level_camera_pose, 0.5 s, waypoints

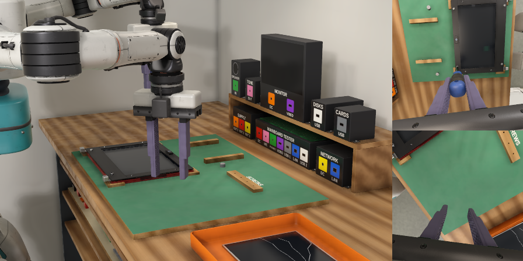R -60 391 1164, 0 100 0, 95 0 -30, 50. L -119 296 1634, 0 100 0, -89 0 -46, 31. Base. Camera 489, 0 25 97, 100 2 0
R485598541500600500595500470050 L470574659500600500411500454031 B500500500

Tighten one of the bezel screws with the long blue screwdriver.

L470574658500600500506500400000
